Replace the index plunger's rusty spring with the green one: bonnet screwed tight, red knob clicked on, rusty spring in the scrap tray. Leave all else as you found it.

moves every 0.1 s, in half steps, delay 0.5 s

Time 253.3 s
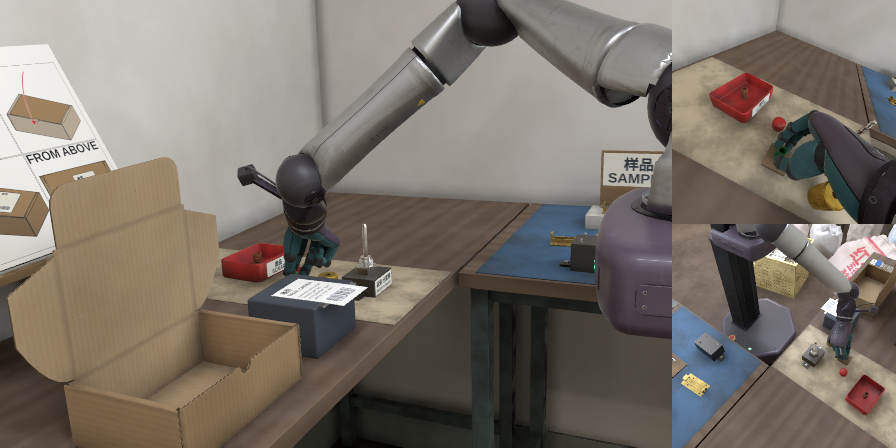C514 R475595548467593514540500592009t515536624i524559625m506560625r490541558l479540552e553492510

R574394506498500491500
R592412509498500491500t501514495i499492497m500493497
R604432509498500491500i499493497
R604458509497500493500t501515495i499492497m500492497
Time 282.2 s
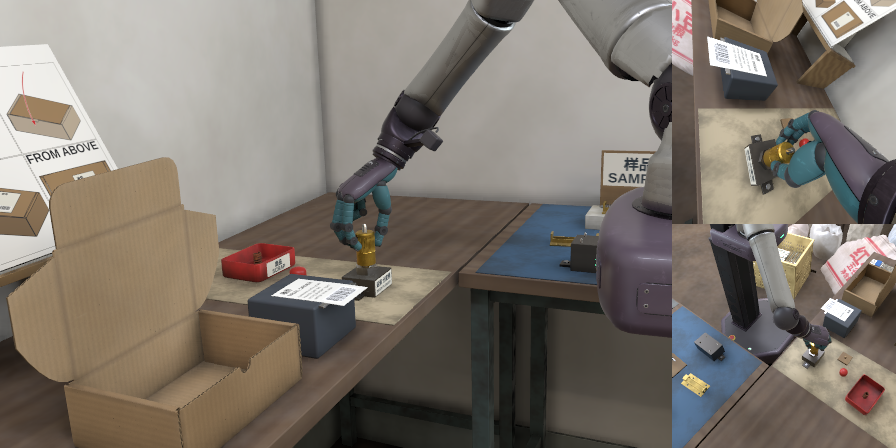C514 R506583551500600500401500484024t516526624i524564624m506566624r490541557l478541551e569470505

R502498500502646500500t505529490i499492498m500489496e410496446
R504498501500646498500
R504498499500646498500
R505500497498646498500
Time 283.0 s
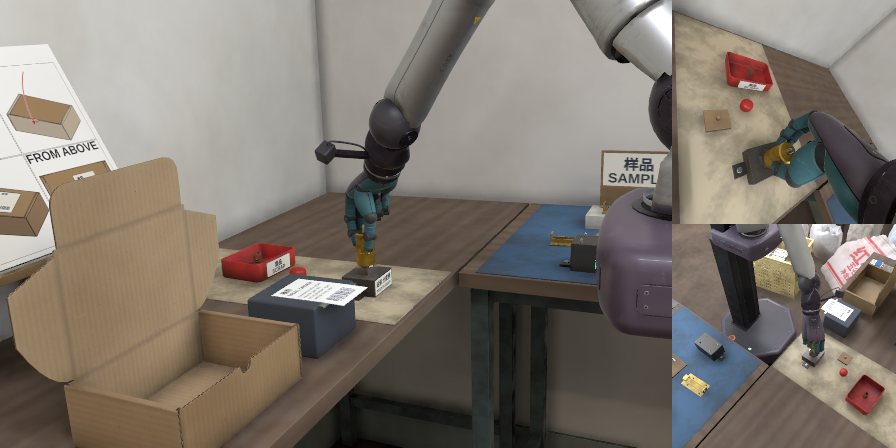C514 R506583552499600500488500599024t516526624i523565625m506566624r490543556l478542551e553462490

R503500494498646500500i499490497
R501500494498618500500t501515496i499495499m500494498e475594538
R501500494498570498500t499500500i499500500m500499500
R503500494498504500500t499498500i500502500m500502500
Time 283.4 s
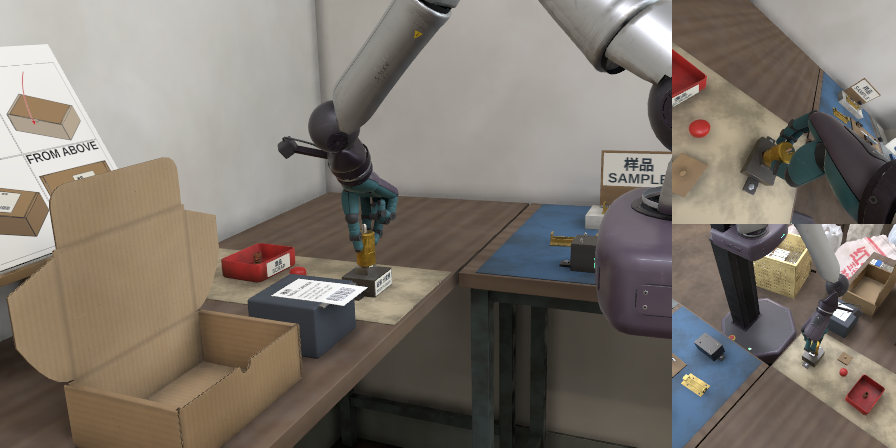C514 R506583552500600500563500578024t517527624i523565625m506566624r490543556l478542551e543473492

R503500496500438500500t499496500i500504500m500504500
R501498496500392500500t499495500i500506500m500506500r500499502l500499501
R500496498500366500500m500504500r500498504l501497503
R498496498500358500500t499498500i500502500m500502501r500499503l501498505
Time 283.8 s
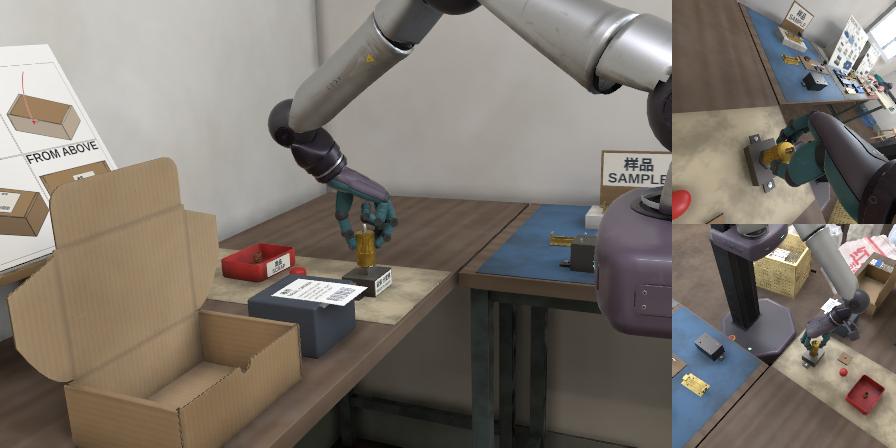C514 R506583552500600500599500515025t517527624i524566625m507567624r490543556l478542551e538486497

R498498498500354500500t499500500r500499506
R499498496500354500500l500500502
R499498496500354500500r500499505l500500502e560438485
R499498496500354502500r500500502
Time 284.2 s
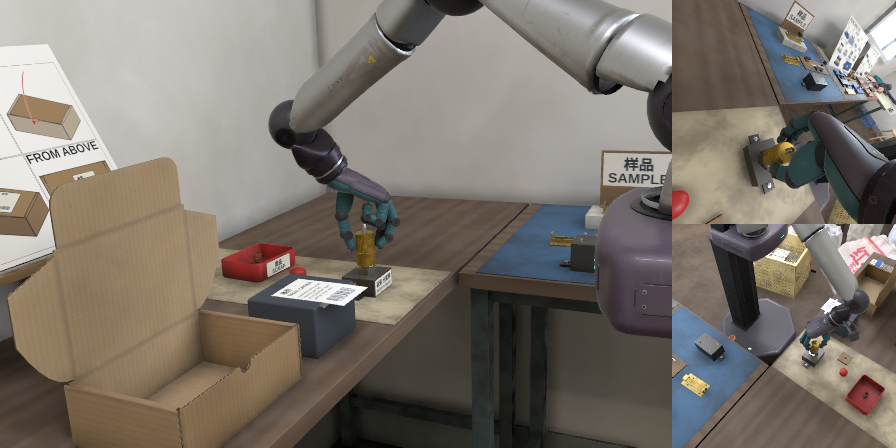C514 R507583552500600500589500545035t516522624i523571625m507572625r490542557l478541552e542477494

R499498494500354502500r500500502l500500502
R501500492500354502500l500500502
R504500491498354500500
R505500493498354500500e581520556
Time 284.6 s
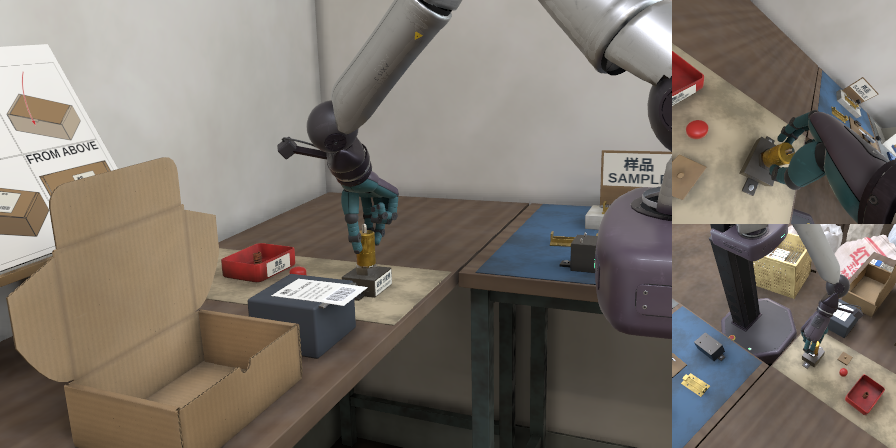C514 R506583552500600500529500596037t516521624i523572625m507573625r490541563l479539556e551465491

R505498495498354500500e561534556
R504498499500354502500
R506498499500354502500e518564558
R508498501500354502500
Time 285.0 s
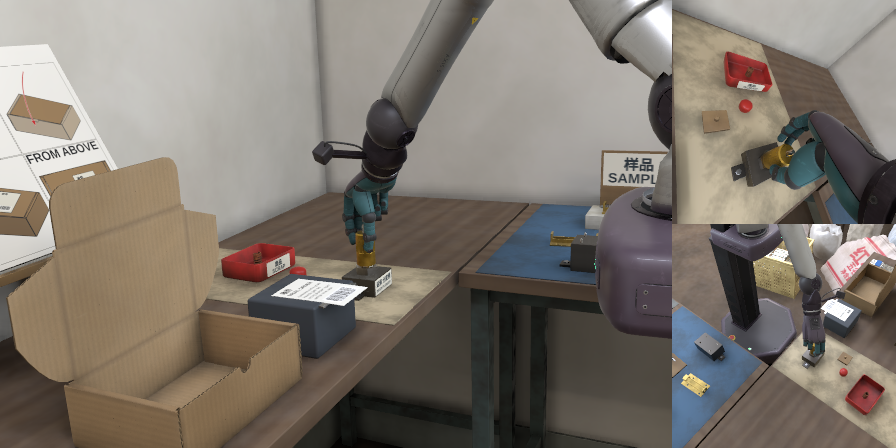C514 R505583552500600501450500586037t515521624i523572625m507573625r490540566l478539559e562461494

R508498501498354502500t499501500
R508498501498354502500
R506500501498354500500t498502500
R506500501500362500500t499501500i500491501m500495500
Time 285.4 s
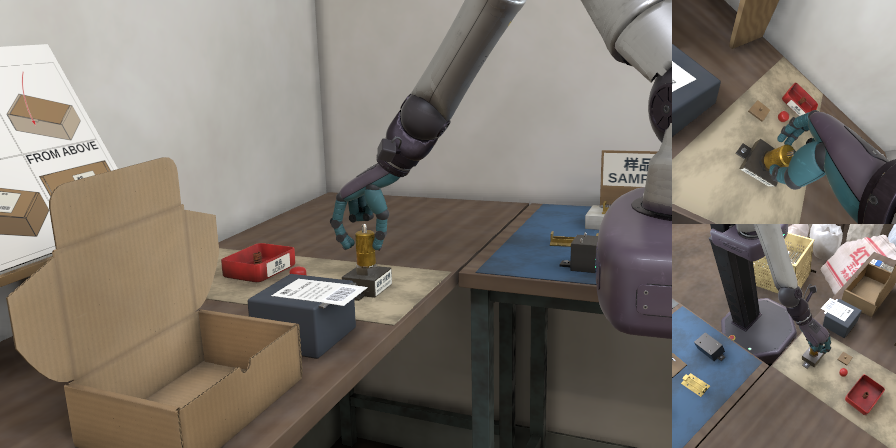C514 R505583551501600500402501522037t516520625i523572625m507573625r490540566l478539559e570467503

R504500501500376500500
R504498499498406500500i500495500m500495500
R502498498498444498500i500497500m500494500
Rt501508499i500495499m500497499
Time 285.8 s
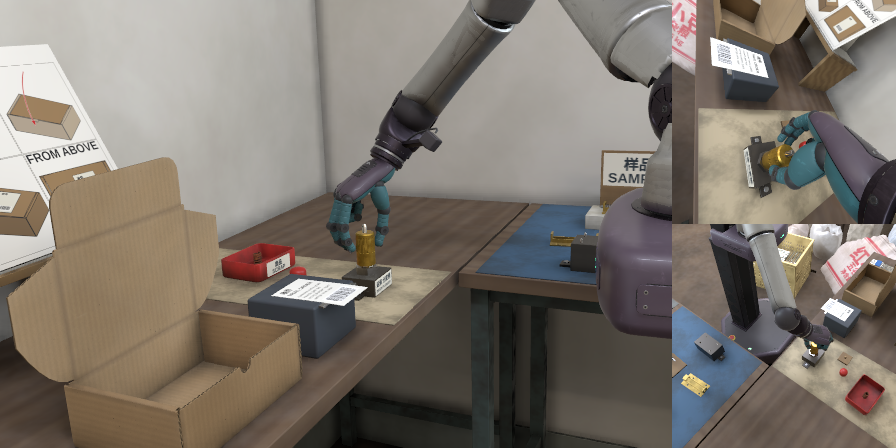C514 R506583551500600500418500443038t516520625i523572625m507573625r490540566l478539559e566482512

Rt501520496i499490497m499493497r500500498l501500498
Rt502528492i498485495m499490495r500500497
R500498498i498485495l501501497
Rt503527491i497483494m500488495r500500497
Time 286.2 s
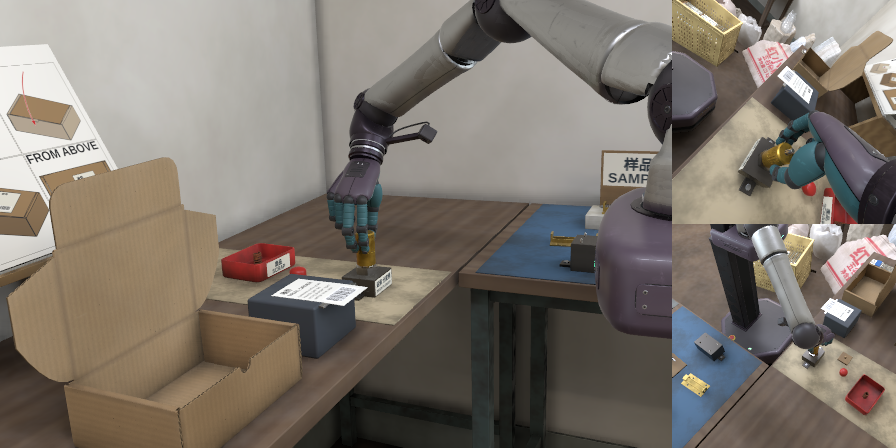C514 R506583551499600500469500405031t515520625i524565626m507567625r490540566l478539559e557496514

Rr500500497l501500498
Rt503528491i497482494r500500497l500500498
R499496496m499488495r500500497l500500498
Rt503529490l500500498
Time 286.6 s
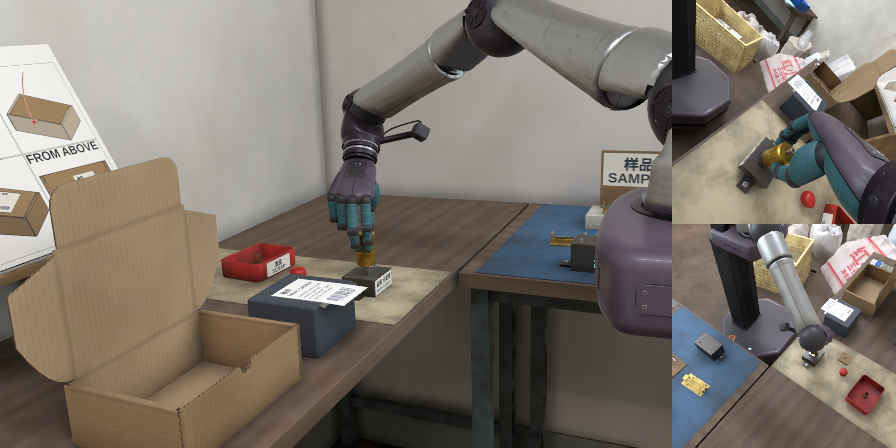C514 R506583551500600500475500403024t515525624i524563626m506564624r490540563l479540556e556497514

Rt502527491i497484494m500489496r500501497l500501498
Rt502524493i497485495m500491497l500501498
Rt502522493i497486495m500492497
Rt502520494i497488496m500493497r499501499l500501499
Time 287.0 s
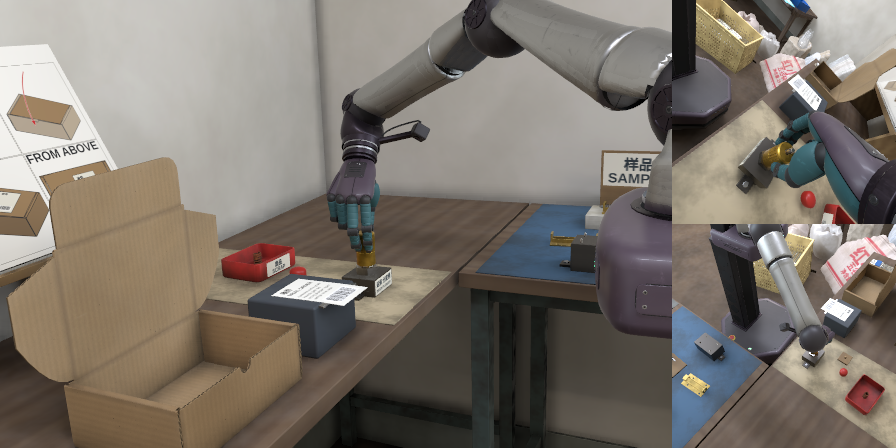C514 R506583551501600500475500403024t515524624i525563626m506564624r490540560l479540554e556497514

R498498498500506502500t501517496i498489497m500494498r499501499
R498498498502544500500t501519495i498488496e521462498
R498498498502588500500t502522494i498487496m500493497r500501499
R498498498502622500500
R500498498500636502500r500501499
